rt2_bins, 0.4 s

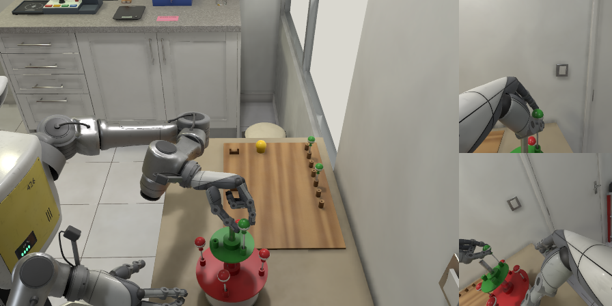R 509 -122 258, 43 73 -53, 85 -52 -2, 104, tips 9 -10 133, 25 112 135, 7 113 135, -11 113 131. L 654 27 296, 55 -49 -68, -84 -35 -42, 10, tips 16 -32 134, 17 -69 135, 7 -48 68, -11 -46 60. Base. Camera 752 -586 986, -16 76 -62, 98 20 0

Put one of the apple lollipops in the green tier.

0 128 128 128 128 128 128 0 128 128 128 128 128 128 128 128 128 128 128 128 128 128 116 128 128 128 255 128 128 128 128 128 128 128 128 128 128 128 128 128 128 128
